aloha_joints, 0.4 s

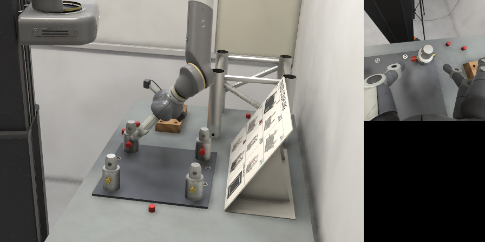R joints -9 70 -23 115 -111 -62 73, 304 0 102, -53 37 -76, 47 88 10, 97, tips 0 -61 176, 30 124 157, 0 59 179, -30 124 157. Torso joints 978. Base. Camera 237 -1446 775, 12 91 -41, 99 -11 4
[-0.154, 1.228, -0.404, 2.006, -1.931, -1.085, 1.270, 0.63, 0.000, -0.061, 0.176, 0.030, 0.124, 0.157, 0.000, 0.059, 0.179, -0.030, 0.124, 0.157, 0.978, 0.000, 0.000, 0.000]

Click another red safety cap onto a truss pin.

[-0.336, 1.257, -0.418, 1.983, -2.021, -1.040, 1.321, 0.64, 0.000, -0.061, 0.176, 0.030, 0.124, 0.157, 0.000, 0.059, 0.178, -0.030, 0.124, 0.157, 0.978, 0.000, 0.000, 0.000]
